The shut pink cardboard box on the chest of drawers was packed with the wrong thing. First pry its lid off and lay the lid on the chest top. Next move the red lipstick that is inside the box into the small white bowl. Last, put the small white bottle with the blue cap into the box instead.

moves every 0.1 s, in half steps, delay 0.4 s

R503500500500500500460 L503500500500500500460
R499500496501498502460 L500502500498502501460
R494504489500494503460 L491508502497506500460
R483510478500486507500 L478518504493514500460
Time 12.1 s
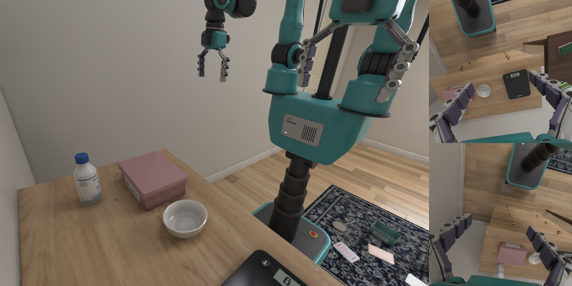C525 R501529457500600500566500425116e583414501 L556514342500600500566500425116e628419416

R471518464501478512460 L459528506488522501460
R457524452502470516460 L444538509486532501460
R451530444502464519460 L436544511484536502460
R447530440500460520460 L430548513481540502468
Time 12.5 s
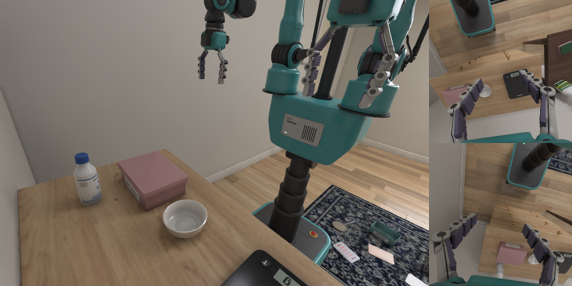C525 R500529456499600500567501426091e583414501 L555515342500600499564499423075e628419416

R447532440500458520464 L430548513480542503500
R448530441500458520500 L431546514480542503500
R447530442501458522500 L432546513480542503500
R447530442501458522500 L431546512480540503500
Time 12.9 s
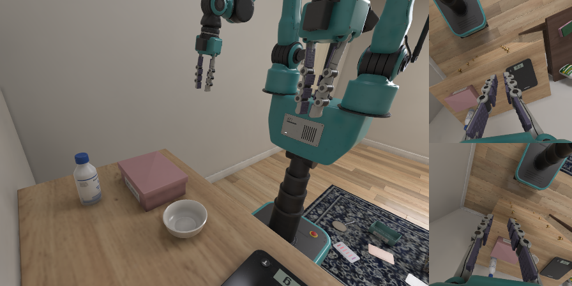C525 R492534448490600500579508439030e576415496 L545522344499600490549492413012e624420415

R448530441501458522500 L433546510481542504500
R450530443501460522500 L433544510482542503500
R450530443500460520500 L434544512481542502500
R451530442500460520500 L432544513480540503500
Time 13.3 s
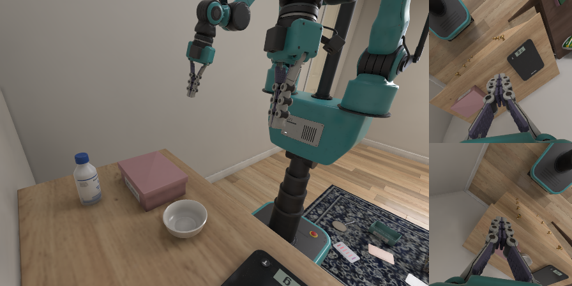C525 R482540438479598497590518461000e568418490 L532530346494598479526481405000e617422415

R450528443500458520500 L432544513480542503500
R450530443501458522500 L432544513480542503500
R448528441501458522500 L432544513481542502500
R448530441501460522500 L431546514481540502500
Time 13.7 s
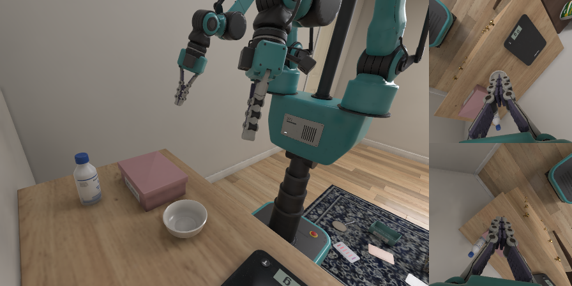C525 R473545428469595491594530484000e561421483 L520538348487595470503470405000e610426414

R447530440500460520500 L430546513480540503500
R448532441500460520500 L430548513480542503500
R448534441500458520500 L430548513480542503500
R451538444501458522500 L432552513481542502500
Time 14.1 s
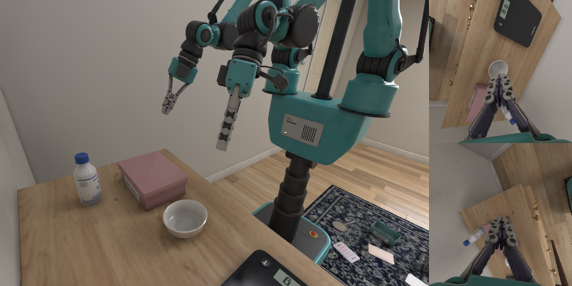C525 R463551418461590483591541508000e553427476 L507546350478590463480459411000e602431413

R452542446501458522500 L435556514481542502500
R458548451500460520500 L444558512482540503500
R466550458502464519500 L453558510482536503500
R477544470501470514500 L466548508487530502500
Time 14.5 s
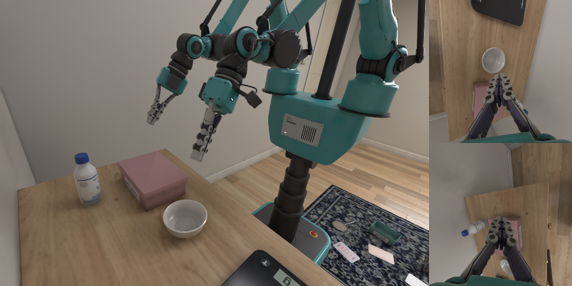C525 R454557407456586473581551529000e545433470 L495555352468585459460449424000e593437412

R488532481501478512500 L476536505490522503500
R496518491 L490522503494514502500
hold
L503502500500502500500
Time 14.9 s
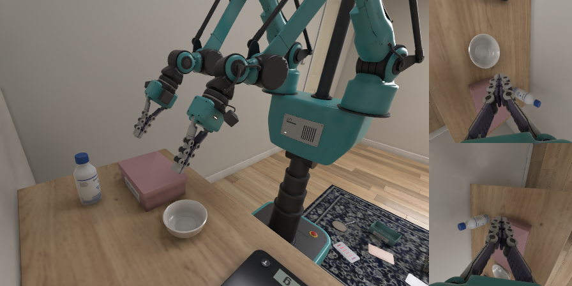C525 R447564400454581464567558545000e537443465 L485564354458581459446442439000e585446410

hold
hold
hold
hold
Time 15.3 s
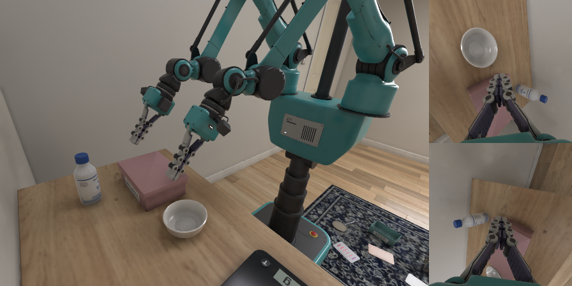C525 R445569397454579460560561552000e533447464 L482569355453579460441438448000e582450409

L506498498
R506496498
hold
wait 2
R502502499
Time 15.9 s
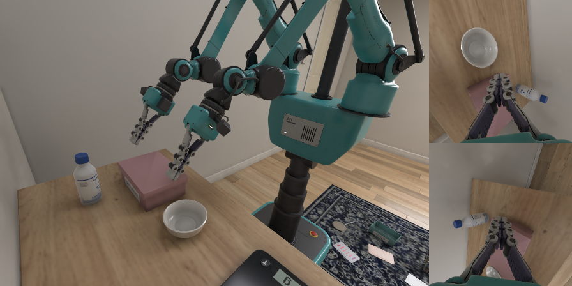C525 R445569397454579460560561551000e533447464 L482569355454579460440439448000e582450409

R504510499 L503510500
R507524500 L502524503
R510544497 L501544504
R511558494 L498556507500502500500
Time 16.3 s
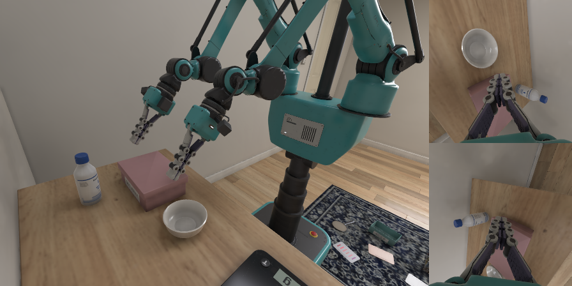C525 R445569397454579460560561551000e534447464 L482569355454579460441439448000e582450409

R513554490 L494552509
R513538488 L491538512
R516518485 L492518513
R516506485 L494506515
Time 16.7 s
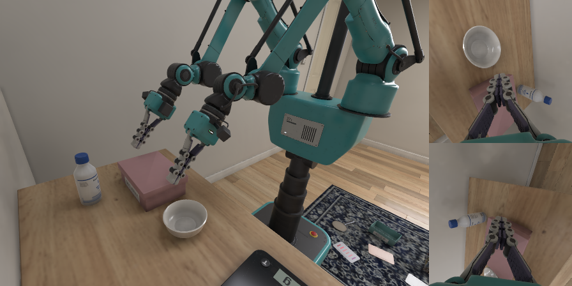C525 R446574397454579460560562551000e532449462 L482574355453579460441438448000e580452409

hold
R510498490 L494498509500500500500
R508498491496498498500 L494492509499500498500
R508498491492498496500 L494484509495502496500
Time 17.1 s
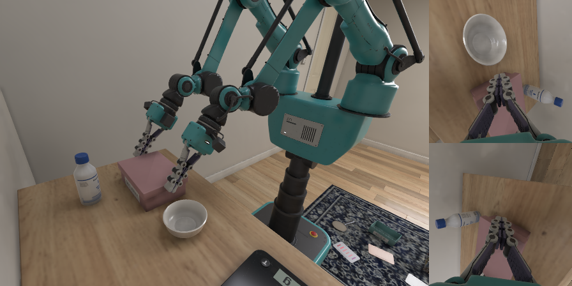C525 R447580395453579460560562551000e530455459 L480580357453579460440439449000e577458408

R508494491490498493500 L496476511494502495500
R508490491490498493500 L496472511494502495500
R510480490 L494472509
R510472490499498498500 L496474508501502502500
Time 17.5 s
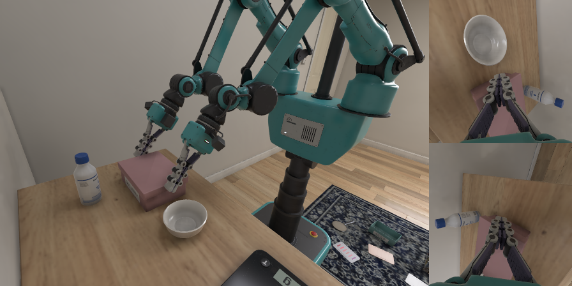C525 R448580395453579460560562551000e530455458 L480580357455579458440439449000e576458409

R510464490501498502500 L496476508506502505500
R512462489505498504500 L498478507509502508500
R512466489505498504500 L496482508509502508500
R510472490504498505500 L496486508509502508500
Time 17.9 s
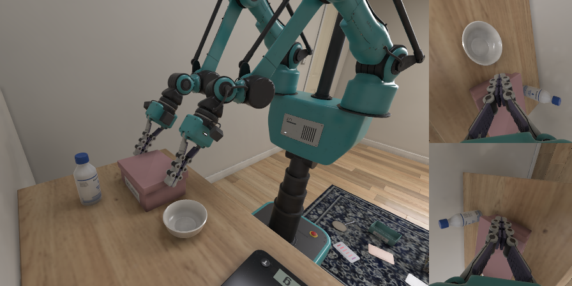C525 R447579395456578457562562549000e529454460 L480575357458579455438439451000e577456411

R510482490
hold
hold
hold
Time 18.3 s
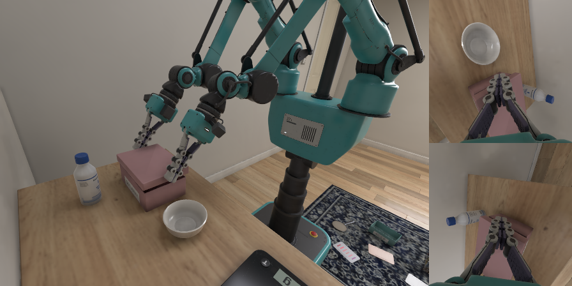C525 R448573395454579460560562551000e532450461 L480572357456579458439439449000e579453411

R512498483499498498500 L498498501
R514498472 L500498490
R518498451 L504498469
R523498430 L507498450
R526498408 L510498427
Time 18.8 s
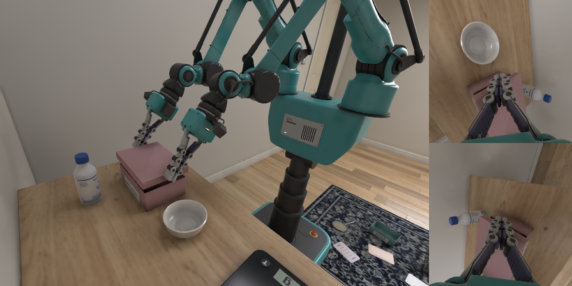C525 R448572395453579460559562551000e533449461 L480572357455579459440439448000e580453410

R525496394 L511498412
R520496383 L506498401
R512498379 L498498397
R499498378 L483498398
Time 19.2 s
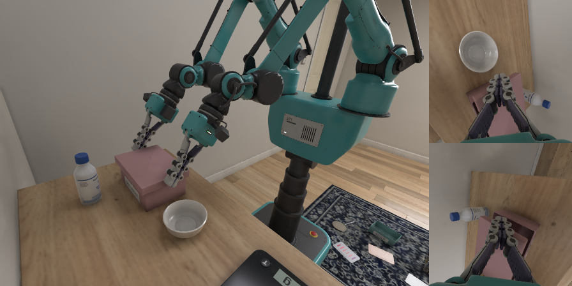C525 R449572388453579460559562552000e534450459 L482572350455579459440439448000e580453407

R487498382 L472498399
R476502388 L461500404
R470508397 L455508414
R477528420 L462528436
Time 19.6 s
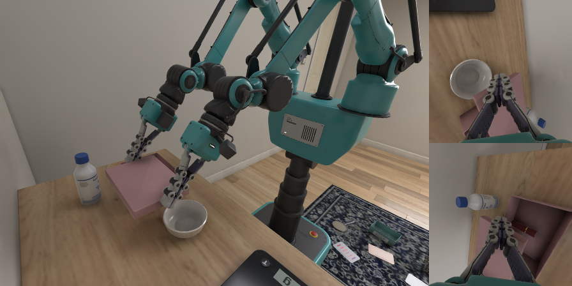C525 R450572370453579461560561552000e537455451 L483572332455579459440439448000e582456399

R488548444 L472550463
R502566469 L485566486
R507570482 L493572500
R512564489 L495564506
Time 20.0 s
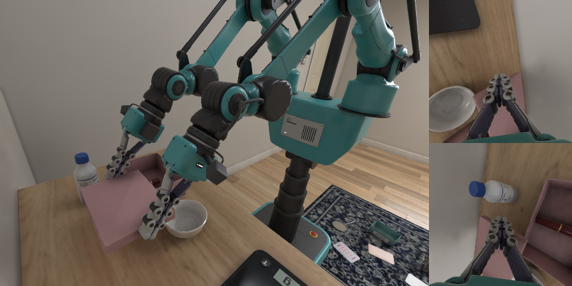C525 R445573353453579461560561552000e536465444 L477573315455579459440439448000e581465392

R511552492 L496552508
R511536492 L496536508
R511524492 L496526511
R511512492
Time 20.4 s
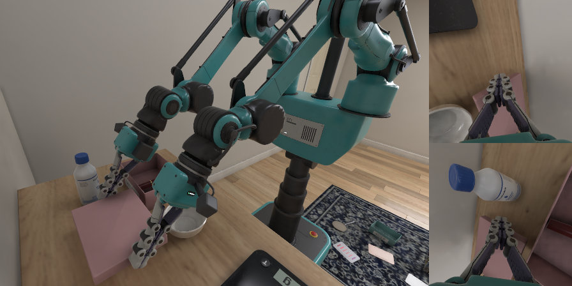C525 R443584348453579460559562552000e534477440 L475584310454579459440439448000e579477388

hold
L494500509
hold
hold
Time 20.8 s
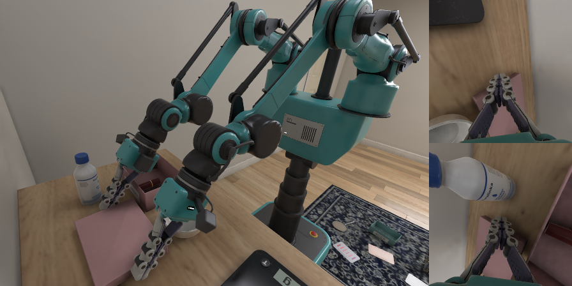C525 R443591348453579460559562552000e532483439 L476591310454579459440439448000e578483387

R505498496 L501498502
R500492503 L505492496
R498472504 L506472495
R499446506500500500500 L506446495
R504412509502498503500 L504414505501496502500
R509394516505496506500 L502398516505490504540
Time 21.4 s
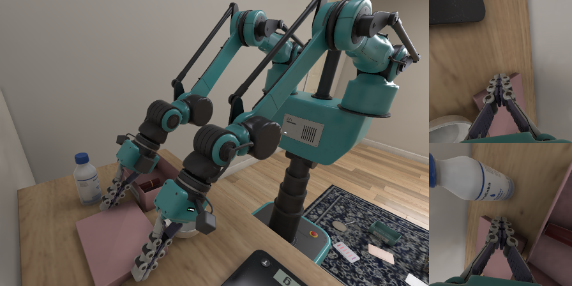C525 R443591349453579460559562552000e532484439 L476591310454579459440439448000e577483387

R520402533512488513500 L498414537512480506540
R524424552520480520500 L494446555518470507540
R520454567524476525500 L489476566520462507536
R509472576526474528500 L488490567522460509500
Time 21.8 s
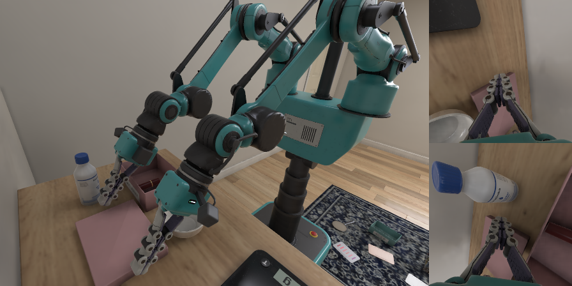C525 R442584349453579460559562552000e533478441 L476584310454579460441439448000e579477387

R497484580526474528500 L489494566522458509500
R493488580526474528500 L491494564520460510500
R488490581528474527500 L491494564522460509500
R485492584528474527500 L491494564522460509500
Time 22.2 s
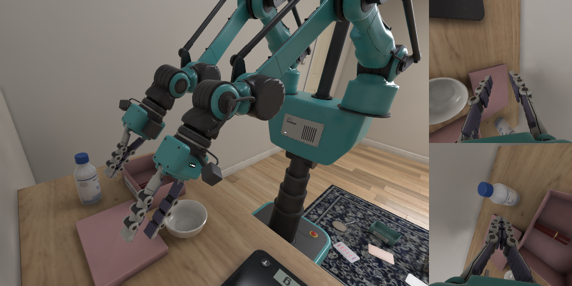C525 R445570357450578462547562563000e537462445 L475572318457581460452442435042e580467393

R482494583528474527500 L491494564522460509500
R480496583526474528500 L491494564522460509500
R477496582526474528500 L490494563522460509500
R476498581527474530500 L490494563523458510500
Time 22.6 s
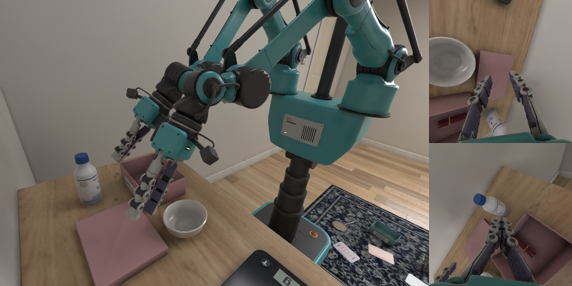C525 R444567371443574465526557578000e538455450 L472571329462584460473449418042e578464398

R472500579528474527500 L491494562523458510500
R468502577528474527500 L492494563523460510500
R464506575528474527500 L492494563522460509500
R461508572526474528500 L489494566522460509500
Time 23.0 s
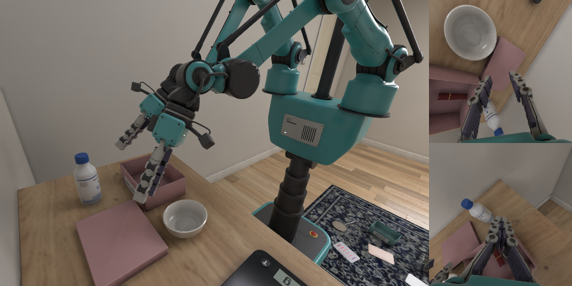C525 R440567385436569466504547588000e536452455 L470570341467587463496459409042e576463403

R459510566525474526500 L489494566522460509500
R462510559522478523500 L489494566523460510500
R470508543519484518500 L491492564523460510500
R480504527512488513500 L489492566522460509500
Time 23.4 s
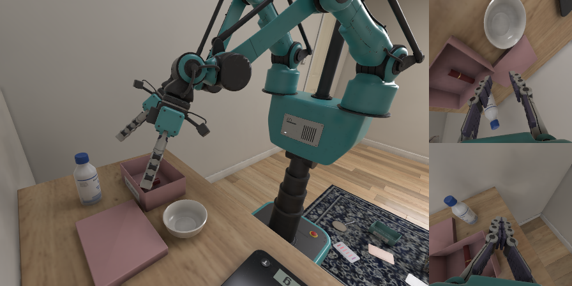C525 R434567399431564466483531594000e532452459 L468570352471589466522472406042e575462408

R492502513 L491492564520462507500
R498500507502498503500 L492494559519466508500
L493496548515474506500
L497496532511484504500
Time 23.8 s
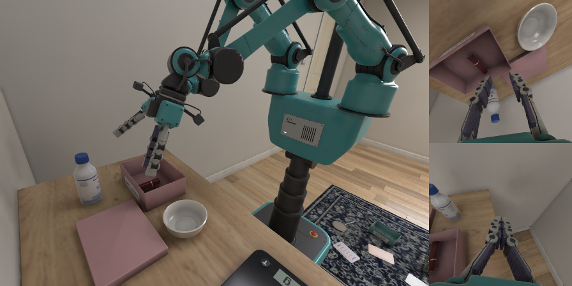C525 R427569410427558465466514593000e526455464 L466569363473592471545486412042e574461412

L499496516507492502500
L500498507
hold
hold
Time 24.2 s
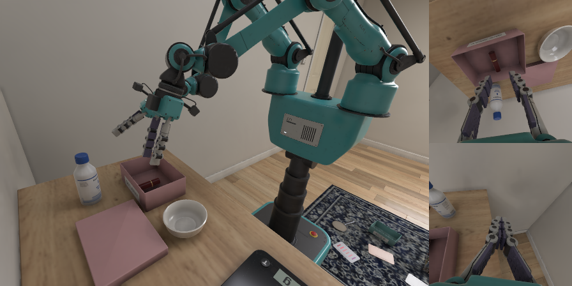C525 R425570412426557464463511592000e525456465 L464568373474594476563497423042e573460415

hold
L502508499
L500518497
L495540494
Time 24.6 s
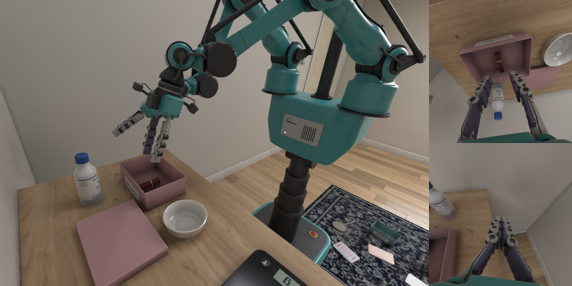C525 R425570411426557464464511593000e525456464 L463568376474594478566500425042e573460416

L493560490500498500500
L490576490
L490580490
L492568493
L495552494498500501500
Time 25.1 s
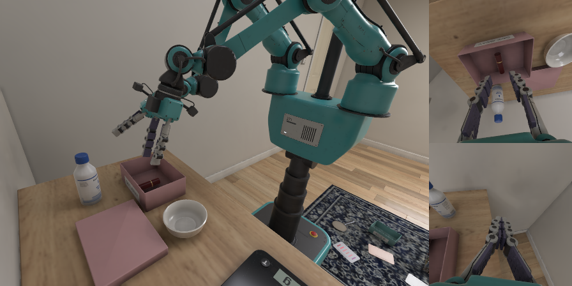C525 R425570411426557464464511593000e525456464 L463570375474594478566500425042e572462415

L498534497
L500524497
L502514499
hold
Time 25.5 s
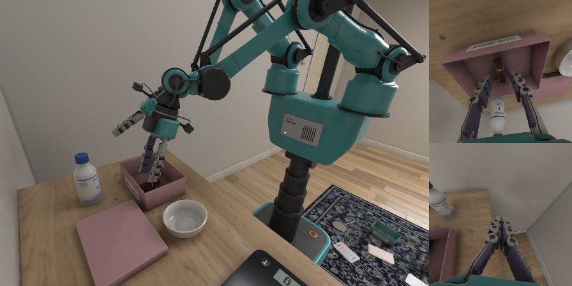C525 R425570411426557464464511593000e525456464 L461584374475594478567500425042e568472414

L502502499
L502500499500500500473
hold
hold
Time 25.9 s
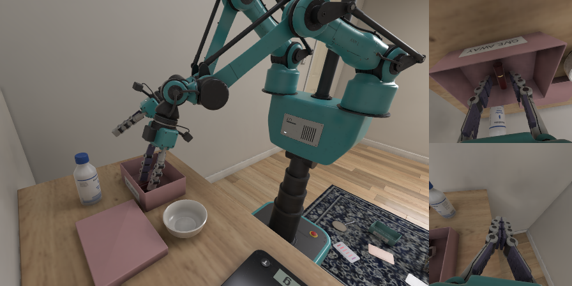C525 R425570411426557464464511593000e525456464 L460589373474594477567500425042e566477413

hold
hold
hold
L503498500500500500495
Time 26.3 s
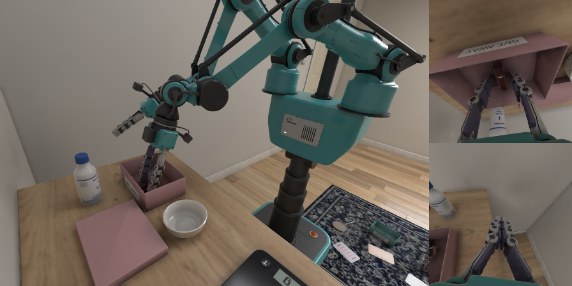C525 R425570411426557464464511593000e525456464 L460590373474594477567500425036e566477413

hold
L503496500
L503488500
L504474502
L506448505
L509424506
L510408507
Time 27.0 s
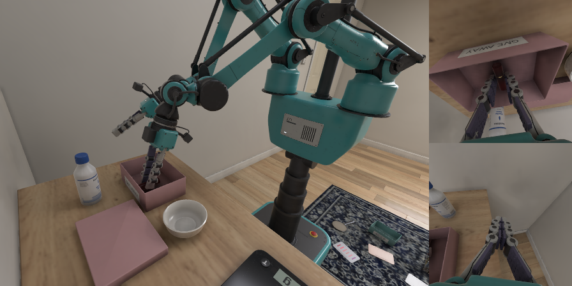C525 R425570411426557464464511593000e525456464 L460589373475594477567500425019e566477413

L512406506
L509424506
L508446504
hold
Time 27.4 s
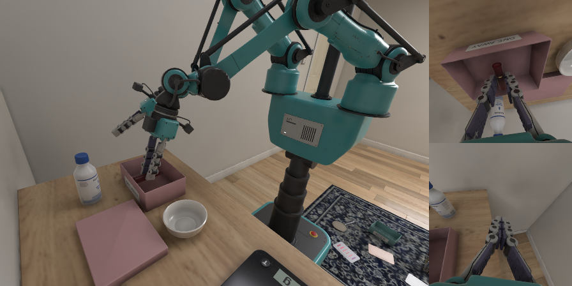C525 R425570411426557464464511593000e525456464 L461580374475594477567500425019e568471414

L503488500
hold
hold
hold
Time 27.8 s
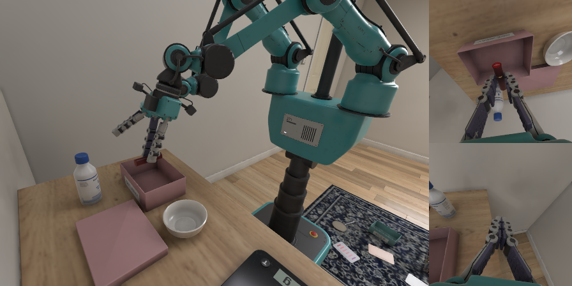C525 R425570411426557464464511593000e525456464 L462568375475594477567500425019e572462416

L510500493500496500500
L517500482500492500500
L531502464500484500500
L544504449501476502500
L558508434501466502500
L565510424500460500500
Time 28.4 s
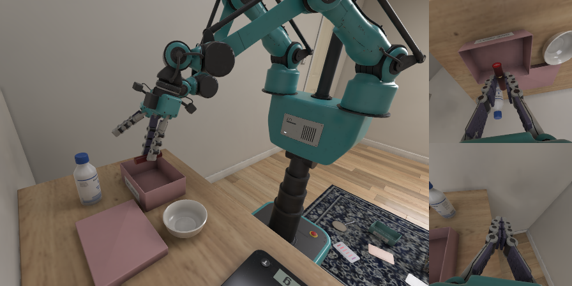C525 R425570411426557464464511593000e525456464 L462567375475594477567500426019e572461416

L569510418500458500500
L570510417499458498500
L570510417500458500500
L572510419500458500500
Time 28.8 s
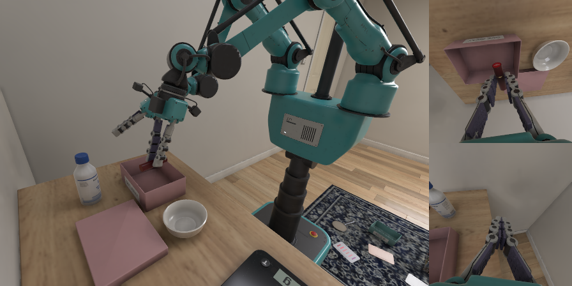C525 R425570411426557464464511593000e525456464 L467568369477594475574500433019e574459413

L566514425500460500500
L558518434500466500500
L541522454500476500500
L524524475
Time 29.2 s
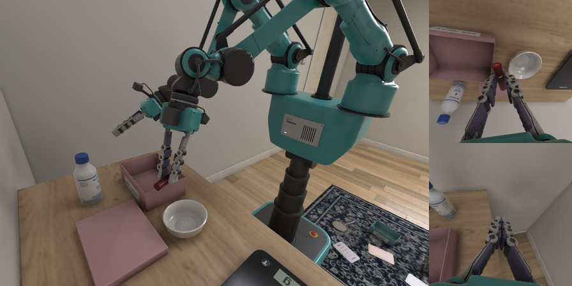C525 R425570411426557464464511593000e525456465 L480570354484594469590500455019e577458408

L510518490
L505508496500498500500
hold
hold
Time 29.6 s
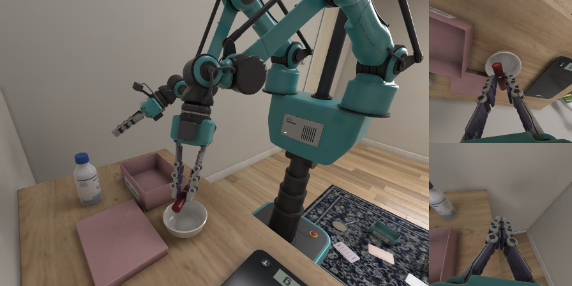C525 R425570411426557464464511593000e525456465 L490573342491594467597501475019e578459403

hold
L501512502
L501524502
L501540502499500498500
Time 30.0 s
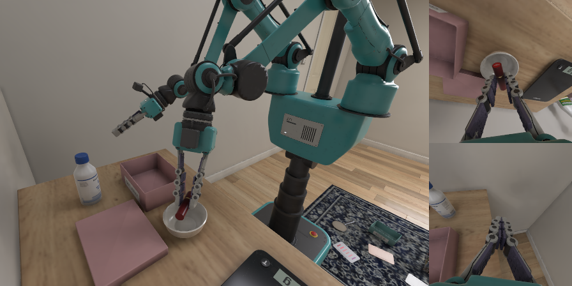C525 R425570411426557464464511593000e525456465 L491576341492594467597500478019e578461402

L502546499
L502542499
L503532500500500500510
L503516500500502500509
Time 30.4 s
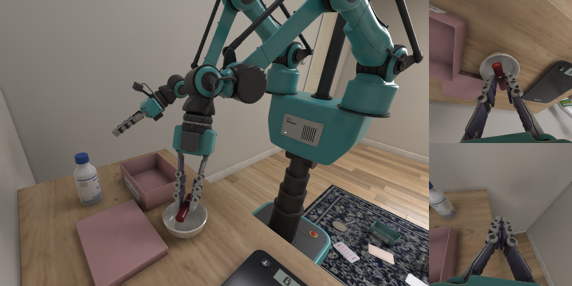C525 R425570411426557464464511593000e525456465 L491578341492594467597501478019e577462402

hold
hold
hold
hold
